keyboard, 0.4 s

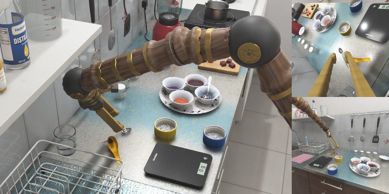R -94 984 1241, 31 82 48, 34 37 -86, 40. Camera 1951, 1 58 82, 100 -2 0

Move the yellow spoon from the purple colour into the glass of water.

> d2 f6 s15 k3 e16 j5
